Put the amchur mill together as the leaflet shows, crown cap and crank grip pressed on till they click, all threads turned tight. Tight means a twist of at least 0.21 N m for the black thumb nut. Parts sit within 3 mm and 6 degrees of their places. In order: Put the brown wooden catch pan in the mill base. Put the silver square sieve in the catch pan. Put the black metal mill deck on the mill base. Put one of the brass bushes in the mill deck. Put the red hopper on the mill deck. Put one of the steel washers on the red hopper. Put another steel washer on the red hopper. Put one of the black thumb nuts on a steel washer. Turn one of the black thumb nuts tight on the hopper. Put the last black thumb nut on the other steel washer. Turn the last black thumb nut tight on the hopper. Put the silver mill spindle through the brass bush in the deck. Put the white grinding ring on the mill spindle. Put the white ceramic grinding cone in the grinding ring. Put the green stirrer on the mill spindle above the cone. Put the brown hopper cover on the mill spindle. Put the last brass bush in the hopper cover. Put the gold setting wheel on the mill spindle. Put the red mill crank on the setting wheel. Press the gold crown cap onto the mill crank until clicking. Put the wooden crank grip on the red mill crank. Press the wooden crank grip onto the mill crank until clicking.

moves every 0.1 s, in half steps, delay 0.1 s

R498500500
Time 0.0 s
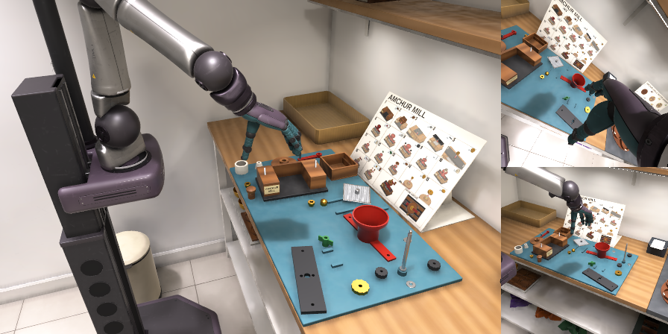C530 R505604447500600500597500525096t515488623i521606624m504606625r487607622l472604602e414514481

Rm500498500
Ri498500500m500481499r500489501l500498501
Ri496500500m500456485r500458494l502476507
Ri495500500m502445462r502437467l506446496
Rm502460457r503450448l507439468
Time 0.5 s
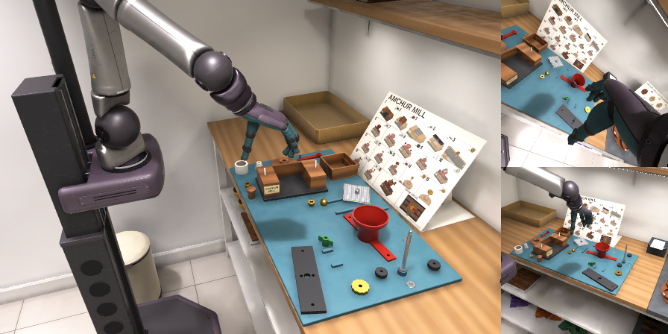C530 R504604447500600500597500525086t515488623i518605624m504571617r487576620l473588608e414514481

Ri498500500m502483470r502478457l505462455
Rl501489465
Rm500499494l500500486
Rm500500495r500500498l501500496
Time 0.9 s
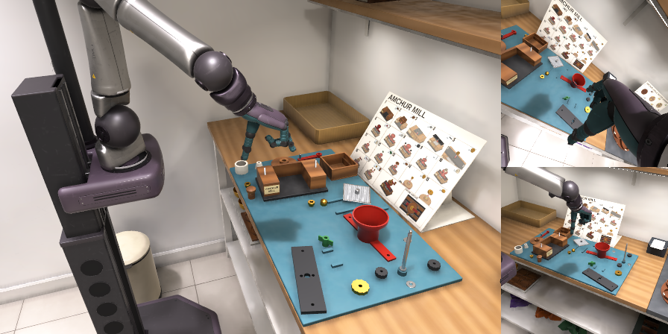C530 R504604447500600500597500525072t515488623i515605624m506543579r490540570l478538564e414514481

Rr500500498l501500498 B501496500
Rr500500498 B505484502
Rr500500498 B510469503
Rl500501499 B515455505
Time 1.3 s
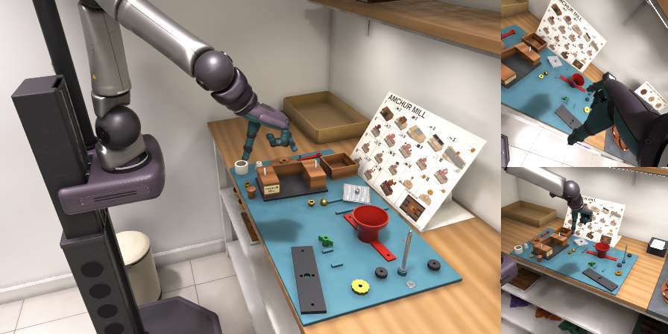C530 R506604445500600499597500526072t515488623i515605624m506544574r490539568l479538561e415514479

B518447505
Rr500501499 B519444506
Rl500501499 B517448505
B514456504
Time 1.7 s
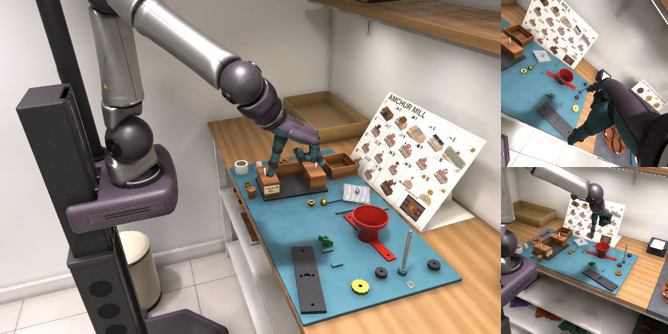C530 R520604426500600500596500527072t515488623i515606624m506544574r490540567l479539560e427514462

B510470503
B505485502
hold
hold
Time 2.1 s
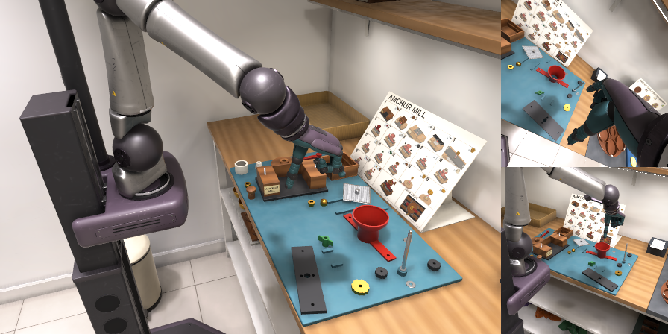C530 R527604417500600500596500528072t515488623i515606624m506544574r490540566l479539559e435514450

hold
hold
hold
hold
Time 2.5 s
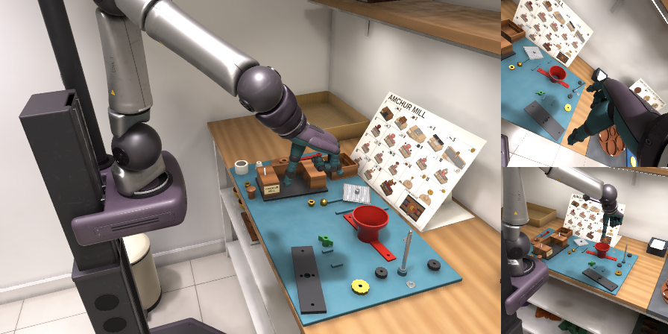C530 R526604418500600500596500528072t515488623i515606624m506544574r490540566l479539559e435514450

R498498500
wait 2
R500500500
R506498504500498500500
R520498510500492500500
R538496522500486500500
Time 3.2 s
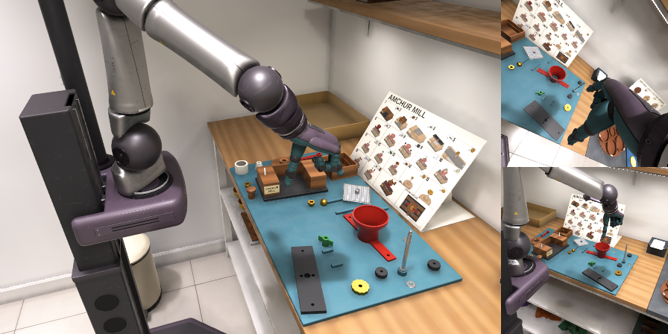C530 R527604418500600500596500528072t515488623i515606624m506544574r490540566l479539559e435514450

R560494536500478500500
R580494552500470500500
R600494572498462500500e578518484
R614496592498454500500e594524488
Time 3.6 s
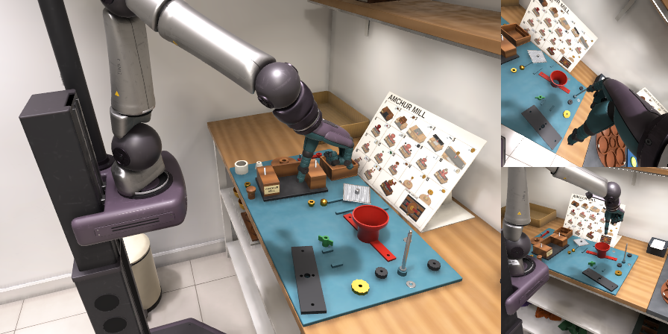C530 R534603423500600500593500537072t515488623i515606624m506544574r490540566l479539559e440515448

R626500618500448500500e610532496
R632506644500442500500e620542504
R632512668500438500500e628552518
R624520694500434500500e630564532
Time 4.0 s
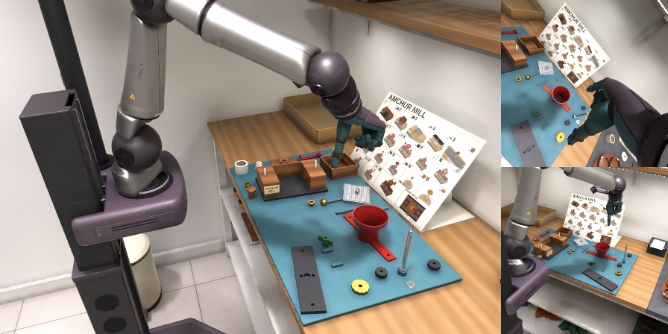C530 R553603439499600499580501561072t515488623i515606624m506544574r490540566l479539559e456519447

R610528718500432498500e630574548
R593536736500430498500e624582564
R571544750502428498500e616592580
R549550756502430500500e606600592
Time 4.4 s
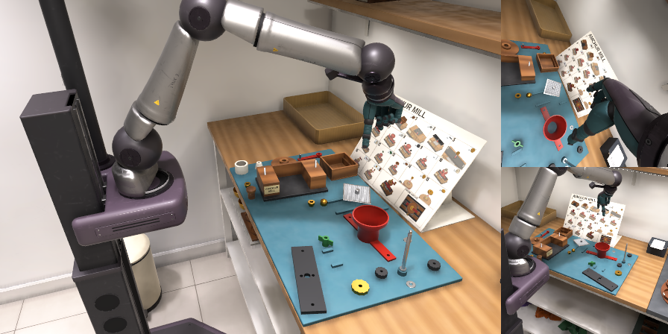C530 R572607471499600498552502585072t515488623i515606624m506544574r490540566l479539559e477530453

R523556756502432500500e592604600
R501560750502436500500e576608606
R479560736502440498500e558604606
R462560718504444498500e542602604
